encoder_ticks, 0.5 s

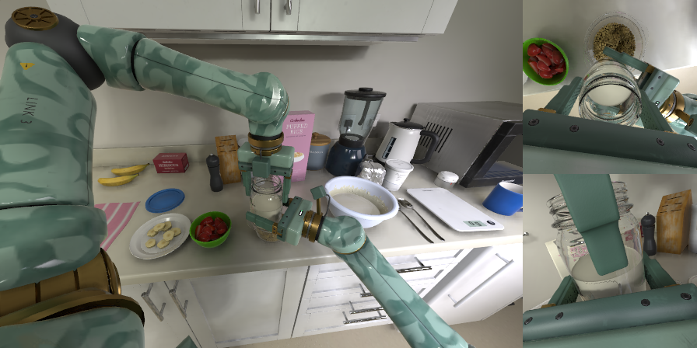R joints 60 -6 -64 78 -78 41 -74, 412 274 145, -18 98 0, 98 18 -1, 80. L joints -20 134 38 119 146 -85 97, 416 256 192, 5 1 -100, 37 -93 1, 81. Torso joints 306. Camera 149 57 454, 66 53 -53, 63 -78 0
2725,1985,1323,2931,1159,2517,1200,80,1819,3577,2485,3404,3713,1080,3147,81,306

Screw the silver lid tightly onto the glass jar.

2725,1988,1322,2938,1158,2515,1204,70,1836,3583,2485,3396,3732,1065,3145,100,306
